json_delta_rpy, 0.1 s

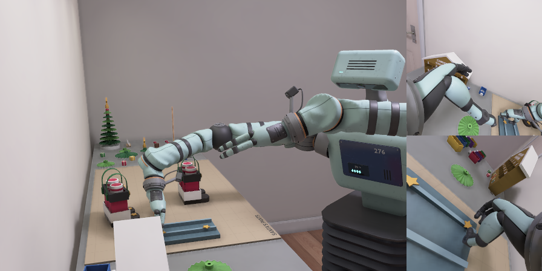R 682 -353 43, 0 0 -100, 59 81 0, 16, tips 14 19 91, 14 59 91, 5 37 62. L 671 -61 329, 8 -89 -46, -99 -10 2, 81, tips 13 20 98, 18 -99 98, 3 -99 100. Base. Camera 1331 544 539, -66 -72 -20, -73 68 -3

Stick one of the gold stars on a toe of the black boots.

{"right": {"position": {"x": -0.9, "y": 0.9, "z": -2.4}}}
